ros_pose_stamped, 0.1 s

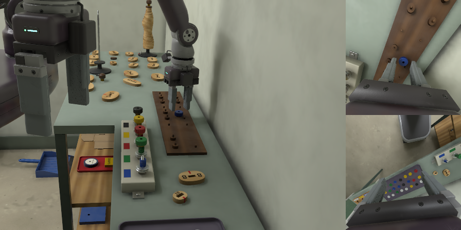R 353 -215 264, 0 0 -100, 0 100 0, 94. L 406 403 44, -1 0 -100, 83 56 -1, 38. Base. Camera 572 -602 442, -17 91 -39, 98 20 5
right_pose: {position: {x: 0.3529, y: -0.2149, z: 0.2643}, orientation: {x: 0.000, y: -1.000, z: 0.000, w: 0.001}}
right_gripper: {position: 0.0940}
left_pose: {position: {x: 0.4062, y: 0.4026, z: 0.0445}, orientation: {x: -0.467, y: -0.884, z: 0.003, w: 0.002}}
left_gripper: {position: 0.0384}
base: {forward: 0.0000, left: 0.0000, turn_left: 0.000}

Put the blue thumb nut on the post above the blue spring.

right_pose: {position: {x: 0.3530, y: -0.2147, z: 0.2643}, orientation: {x: 0.000, y: -1.000, z: 0.000, w: 0.001}}
left_pose: {position: {x: 0.4061, y: 0.4020, z: 0.0324}, orientation: {x: -0.467, y: -0.884, z: 0.003, w: 0.002}}
base: {forward: -0.0002, left: 0.0000, turn_left: 0.000}
